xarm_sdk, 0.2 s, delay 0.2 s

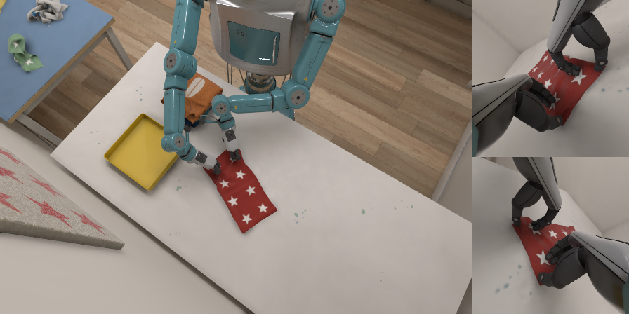R 598 -37 17, 1 3 -100, 8 100 3, 30, tips 15 24 124, 21 69 125, 4 69 125. L 509 26 16, 5 4 -100, -75 -66 -7, 30, tips 15 -24 124, 21 -69 125, 4 -69 125. Base. Camera 919 236 1196, -31 -15 -94, -32 95 -5
right.set_servo_cartesian([598.0, -37.2, 17.0, 178.1, 0.2, 175.6])
right.set_gripper_position(264)
right.move_thumb(15.1, 24.2, 124.2)
right.move_index(20.8, 69.0, 125.2)
right.move_middle(4.4, 69.1, 125.1)
left.set_servo_cartesian([508.5, 26.0, 16.5, -176.2, -0.1, -48.4])
left.set_gripper_position(267)
left.move_thumb(14.8, -24.2, 124.2)
left.move_index(20.9, -69.4, 125.4)
left.move_middle(4.5, -69.5, 125.2)
base.move(0.0, 0.0, 0.0)

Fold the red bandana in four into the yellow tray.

right.set_servo_cartesian([597.8, -37.3, 16.2, 177.5, 0.2, 175.6])
right.set_gripper_position(128)
right.move_thumb(16.1, 37.6, 121.2)
right.move_index(20.8, 60.6, 123.2)
right.move_middle(4.3, 64.5, 123.6)
left.set_servo_cartesian([508.3, 26.2, 15.1, -175.6, -0.1, -48.4])
left.set_gripper_position(0)
left.move_thumb(17.0, -46.3, 118.5)
left.move_index(21.0, -55.0, 121.5)
left.move_middle(4.5, -61.7, 123.2)
base.move(0.0, 0.1, 0.0)
